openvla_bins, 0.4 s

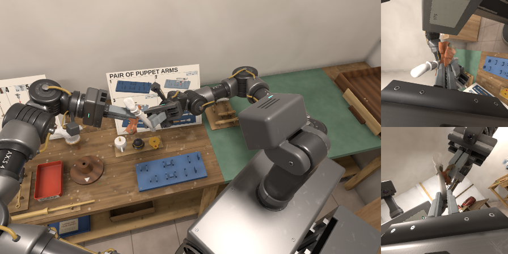R -113 -11 741, -29 35 -89, -92 16 37, 14. L -158 -30 701, 93 18 32, -37 50 79, 2. Base. Camera 1047, 5 -60 -80

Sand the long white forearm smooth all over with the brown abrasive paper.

128 128 128 128 128 128 0 128 131 126 128 128 128 0 128 128 128
